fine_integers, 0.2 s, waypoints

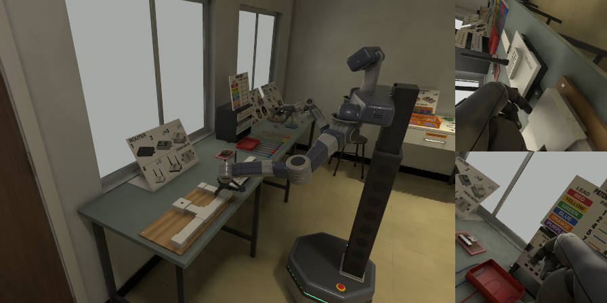R 548 -342 977, 44 29 -85, 79 31 52, 38, tips 15 11 124, 15 83 125, 6 44 74, -10 41 66, -22 39 60. L 576 411 802, 51 1 -86, 0 100 1, 38, tips 15 -10 124, 15 -83 125, 6 -43 71, -10 -41 61, -22 -40 56. Base. Camera 19 1396 1530, 43 -80 -41, -88 -48 3
54803,-34220,97684,15527,23584,7424,3765,1535,1057,12423,1480,8288,12489,624,4355,7418,-1020,4060,6637,-2169,3864,5978,57614,41129,80163,8,26110,74,3783,1452,-998,12433,1465,-8258,12539,641,-4304,7103,-992,-4082,6071,-2199,-3978,5555,0,0,0

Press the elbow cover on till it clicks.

54797,-34214,97690,15526,23580,7442,3784,1532,1064,12423,1483,8292,12487,625,4355,7427,-1024,4066,6642,-2145,3860,5980,56935,41891,82317,119,26125,488,3785,1449,-1021,12434,1465,-8200,12540,640,-4396,7374,-991,-4029,6184,-2095,-3963,5726,-1,-4,-4
